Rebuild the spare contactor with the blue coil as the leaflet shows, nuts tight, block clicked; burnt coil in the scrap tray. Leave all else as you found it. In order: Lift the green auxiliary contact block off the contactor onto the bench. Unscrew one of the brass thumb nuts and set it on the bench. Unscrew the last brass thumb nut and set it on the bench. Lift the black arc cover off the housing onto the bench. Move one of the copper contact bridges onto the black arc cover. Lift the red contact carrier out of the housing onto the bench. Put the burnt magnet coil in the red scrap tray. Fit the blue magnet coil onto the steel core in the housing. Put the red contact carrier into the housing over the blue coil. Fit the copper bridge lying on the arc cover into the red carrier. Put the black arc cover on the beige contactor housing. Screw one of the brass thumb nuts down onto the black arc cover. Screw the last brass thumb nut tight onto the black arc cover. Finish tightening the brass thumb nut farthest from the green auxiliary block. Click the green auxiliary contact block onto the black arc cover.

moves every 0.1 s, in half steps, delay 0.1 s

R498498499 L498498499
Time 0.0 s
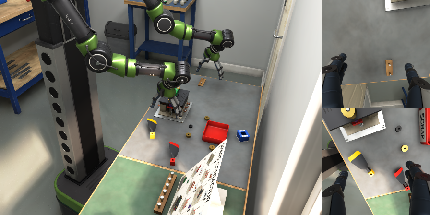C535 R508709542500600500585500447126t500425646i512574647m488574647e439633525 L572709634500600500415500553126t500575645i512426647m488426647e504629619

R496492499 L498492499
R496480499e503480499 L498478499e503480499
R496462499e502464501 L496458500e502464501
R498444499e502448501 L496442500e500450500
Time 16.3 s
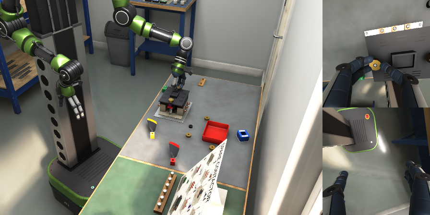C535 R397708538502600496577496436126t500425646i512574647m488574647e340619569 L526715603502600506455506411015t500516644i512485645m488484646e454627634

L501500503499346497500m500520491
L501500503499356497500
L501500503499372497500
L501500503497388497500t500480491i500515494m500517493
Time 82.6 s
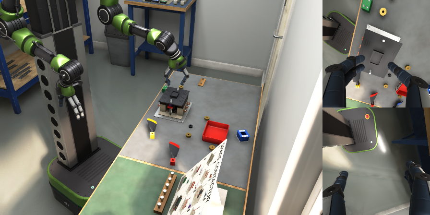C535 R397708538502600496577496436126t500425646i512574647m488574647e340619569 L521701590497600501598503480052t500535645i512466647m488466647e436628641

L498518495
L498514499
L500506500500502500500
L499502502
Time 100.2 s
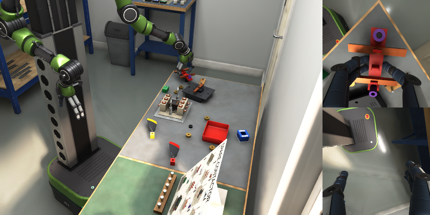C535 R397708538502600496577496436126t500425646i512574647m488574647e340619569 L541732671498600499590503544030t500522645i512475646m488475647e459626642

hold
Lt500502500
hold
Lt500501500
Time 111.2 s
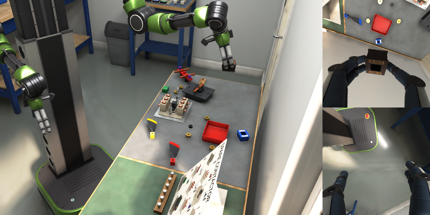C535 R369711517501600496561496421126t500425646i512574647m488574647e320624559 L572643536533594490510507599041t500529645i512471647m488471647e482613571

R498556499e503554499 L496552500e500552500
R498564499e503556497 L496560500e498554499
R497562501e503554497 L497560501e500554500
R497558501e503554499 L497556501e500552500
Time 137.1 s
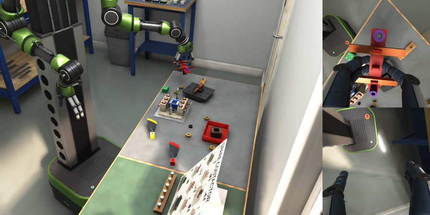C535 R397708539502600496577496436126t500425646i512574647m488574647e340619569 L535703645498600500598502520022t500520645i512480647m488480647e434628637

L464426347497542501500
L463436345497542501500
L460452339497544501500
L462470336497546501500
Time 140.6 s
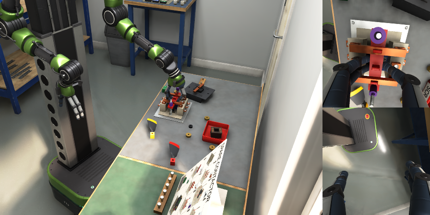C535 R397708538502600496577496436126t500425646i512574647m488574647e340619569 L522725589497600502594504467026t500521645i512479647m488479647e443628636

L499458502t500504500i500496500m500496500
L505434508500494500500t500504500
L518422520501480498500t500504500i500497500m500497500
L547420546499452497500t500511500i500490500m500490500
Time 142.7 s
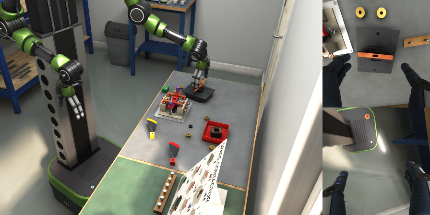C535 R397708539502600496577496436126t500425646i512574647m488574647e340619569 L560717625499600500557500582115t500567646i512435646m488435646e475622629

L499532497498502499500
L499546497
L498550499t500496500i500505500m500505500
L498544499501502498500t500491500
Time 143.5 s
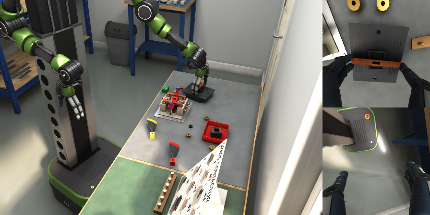C535 R397708539502600496577496436126t500425646i512574647m488574647e340619569 L560728624500600500558500582101t500560646i512441646m488442646e484618626

Lt500490501i500507501m500507501
Lt500488501i500509502m500508501
Lt500489500i500512501m500507500
L500488500t500489500i500514501m500506500
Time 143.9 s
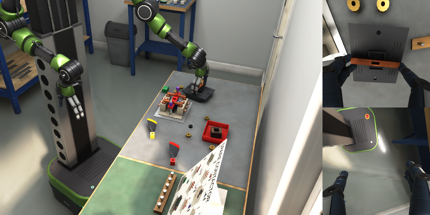C535 R397708539502600496577496436126t500425646i512574647m488574647e340619569 L559728624500600500558500582095t500556646i512440646m488449647e484618626

L500468500t500491500i500513501
L491440495500506500500t500495500i500511501m500499500
L479412483500518500500t500497500i500510501m500497500
L454400459500540500500t500498501i500508501m500495500
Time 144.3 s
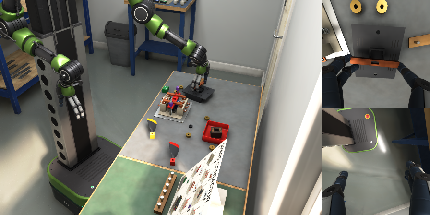C535 R397708539502600496577496436126t500425646i512574647m488574647e340619569 L559720623500600500561500580094t500556645i512440646m488451647e475622628

L424400430500570500500t500498501i500507501m500496500
L400420404500596500500t500498501i500506501m500496500
L382444389500612500500t500498500
L379474384500618500500t500495500i500509501m500501500
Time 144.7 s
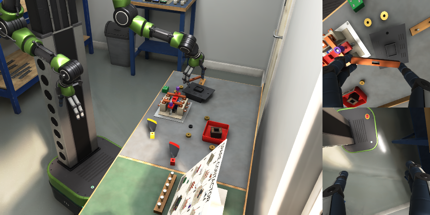C535 R397708539502600496577496436126t500425646i512574647m488574647e340619569 L544706609500600500590500543097t500558646i512440646m488447647e451628633

L379502386500618500500t500490501i500512501m500505500
L393528398500606500500t500488501i500514501m500507500
L414550416497586501500t500491501i500511501m500503500
L441562441497560501500t500494501i500510501m500499500
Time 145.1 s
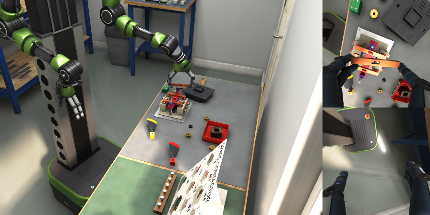C535 R397708539502600496577496436126t500425646i512574647m488574647e340619569 L526708592500600501598500481093t500556646i512440646m488452647e439628639

L466562466497534501500t500496500i500508501m500497500
L484546485t500497500m500496500
L494526493t500498500i500507501
Li500506501m500497500
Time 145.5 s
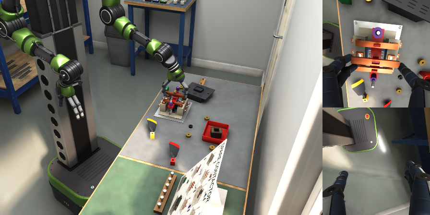C535 R397708538502600496577496436126t500425646i512574647m488574647e340619569 L521717588500600501594501467096t500557645i512440646m488448647e439628639

hold
Lt500498501i500505501
L499498502
Lt500495501i500508501m500501500
L499502502498498499500t500491501i500511501m500504500
L498508499t500487501i500514501m500507500
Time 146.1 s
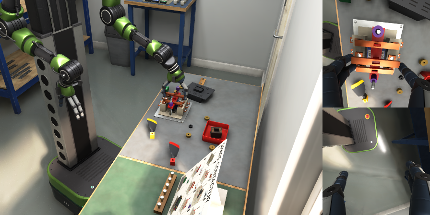C535 R397708539502600496577496436126t500425646i512574647m488574647e340619569 L521718587500600500594500467097t500558646i512441646m488447647e439628639

L498512499
L501514498500498500500t500491500i500511501m500502500
L499510497t500494500i500510501m500498500
Lt500497500i500509501m500496500
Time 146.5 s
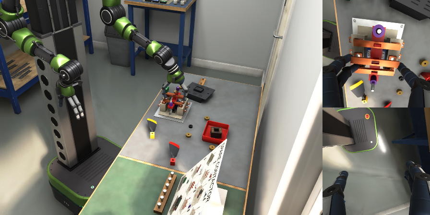C535 R397708539502600496577496436126t500425646i512574647m488574647e340619569 L521720587500600500595500468092t500556646i512440646m488453647e440628638

L496502500i500508501m500496499
L497500503t500498500i500507501m500496499
L498500506
L500500504t500498501i500506501m500498500
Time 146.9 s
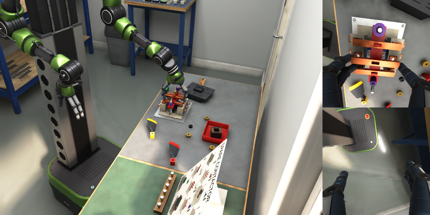C535 R397708538502600496577496436126t500425646i512574647m488574647e340619569 L521720587500600500595500468096t500557645i512440646m488449647e440628638

L499502502m500498500
L500504500i500505501
L499510497t500498500
L500516500t500494500i500508501m500502500
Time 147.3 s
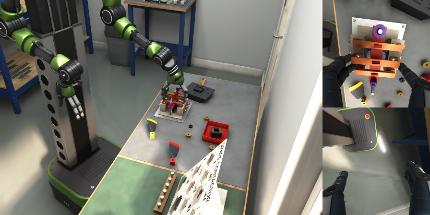C535 R397708538502600496577496436126t500425646i512574647m488574647e340619569 L521721587500600500595500468098t500558646i512440646m488446647e441628638

Lt500491500i500511501m500505500
Lt500491501
L498500499t500494501i500508501m500501501
Lt500496501i500507501m500498500
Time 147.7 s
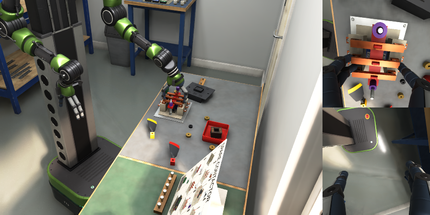C535 R397708538502600496577496436126t500425646i512574647m488574647e340619569 L521723587500600500595500468094t500557645i512440646m488450647e441628637

Lt500497501m500497500
Lt500498501i500506501
L499500502t500498500i500503500m500499500
Lt500499500i500499500m500501500
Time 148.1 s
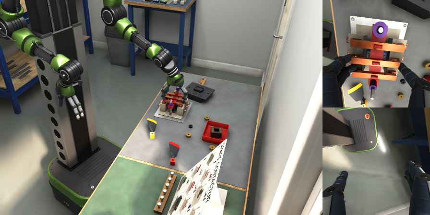C535 R397708539502600496577496436126t500425646i512574647m488574647e340619569 L521723587500600500595500468097t500558646i512440646m488448647e441628637

Lt500501500i500498500m500500501
Lt500503500i500497500m500498500
L500488500t500504500i500497500m500496500
L500470500t500507500i500493500m500489500
L507446509500492500500t500491500i500511501m500507500
L520426525500478500500t500488500i500514501m500510499
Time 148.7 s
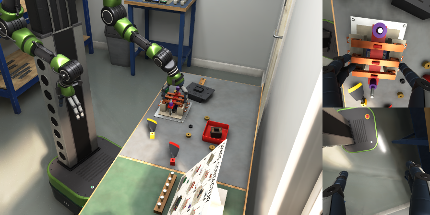C535 R397708538502600496577496436126t500425646i512574647m488574647e340619569 L521720587500600500595500469109t500563646i512434646m488441648e440628638

L547420550500452500500m500509499
L575428580501424503500t500489500i500511500m500510500
L598446602501400503500t500488500i500511500m500512500
L610468615501386503500t500488500i500511500m500512500
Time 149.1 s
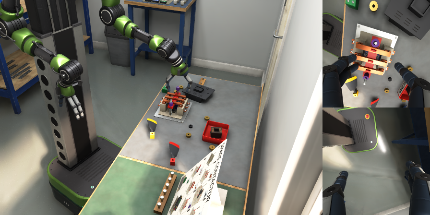C535 R397708539502600496577496436126t500425646i512574647m488574647e340619569 L528709594499600499600500491081t500549646i512449647m488453647e440628638

L615490619502384501500t500490500i500512500m500505500
L612512617502386501500t500495500i500505500m500505500
L598530603502400501500t500497500i500505500
L578548583502420501500t500498500i500502500m500502500
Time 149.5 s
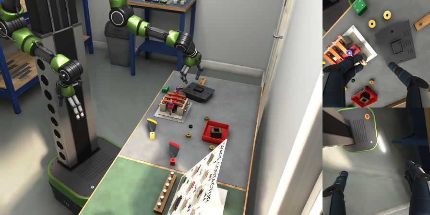C535 R397708538502600496577496436126t500425646i512574647m488574647e340619569 L549707615498600498580503560056t500537646i512462647m488464647e460627632

L553556559502446501500t500494499i500505499m500504499
L528554532502470501500t500499500i500503500m500501500
L510540514500486500500t500501500
L500522504m500499500
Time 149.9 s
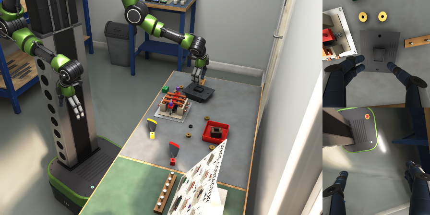C535 R397708539502600496577496436126t500425646i512574647m488574647e340619569 L558715625498600498558503581049t500533645i512466646m488467646e472623630

hold
hold
hold
hold
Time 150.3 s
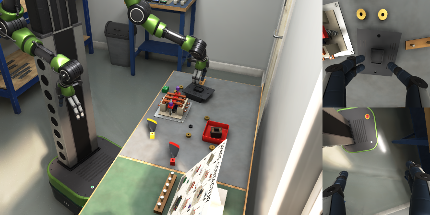C535 R397708539502600496577496436126t500425646i512574647m488574647e340619569 L558718625498600497556503583051t500535646i512466647m488466647e474622629

L498516499501500498500
L499532502
L499546502
L499548502t500496500i500505500m500504500
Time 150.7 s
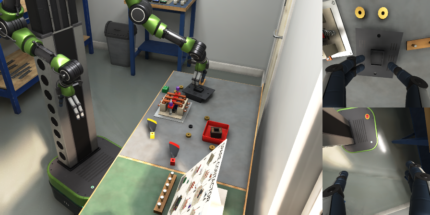C535 R397708539502600496577496436126t500425646i512574647m488574647e340619569 L558721625499600498556502583052t500535646i512466647m488466647e476622629

L497544501t500488500i500512500m500512500
L497534501t500495499i500504499m500504499
Lt500498500i500503500m500502500
L498506499t500499500i500502500m500501500
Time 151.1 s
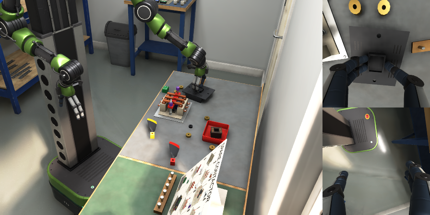C535 R397708539502600496577496436126t500425646i512574647m488574647e340619569 L558729625499600498556502583038t500528645i512473646m488473646e484618627

Lt500490498i500508499m500507499
Lt500483495i500513497m500513497
Lt500481493i500515495m500515496
Li500515495
L499488502t500482494i500516495m500515496
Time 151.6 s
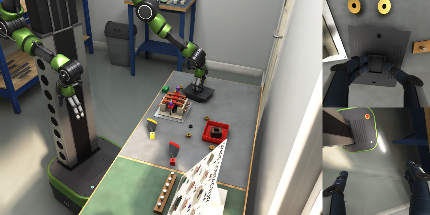C535 R397708539502600496577496436126t500425646i512574647m488574647e340619569 L558729625499600498556502583033t500525645i512475647m488475646e485617627

L499466502
L494434498502502501500
L488402491500508500500
L476376480500520500500
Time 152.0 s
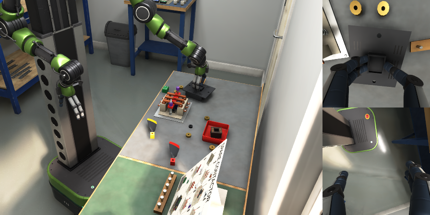C535 R397708539502600496577496436126t500425646i512574647m488574647e340619569 L558723625499600498557502582032t500525644i512475646m488475646e475622629

L457364460500540500500
L437364440500562500500
L416384417500586500500
L399414400500604500500
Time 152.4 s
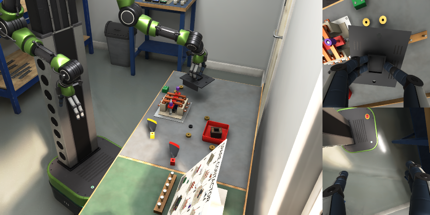C535 R397708539502600496577496436126t500425646i512574647m488574647e340619569 L553704620498600499571502570032t500525644i512475646m488475646e461626632

L386450388500616500500
L385480386498618499500
L395510394498610499500
L412534411497594501500
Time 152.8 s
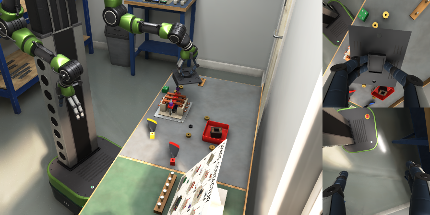C535 R397708538502600496577496436126t500425646i512574647m488574647e340619569 L532693600498600501600502506032t500525644i512475646m488475646e438628639

L439556436497566501500
L463566462497540501500
L484564481498520499500
L493552491
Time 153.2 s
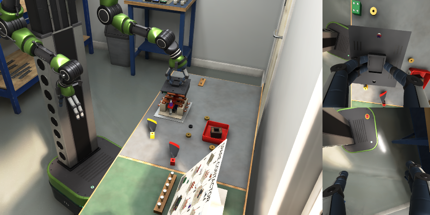C535 R397708539502600496577496436126t500425646i512574647m488574647e340619569 L522701590498600502595503470032t500525644i512475646m488475646e436628641

L497530497
hold
hold
hold
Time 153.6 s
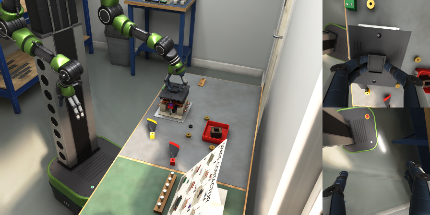C535 R397708538502600496577496436126t500425646i512574647m488574647e340619569 L521708589498600501594502467032t500525644i512475646m488475646e437628640

L499504502499500504500
L499510502498498506500
L501516503
L499522502
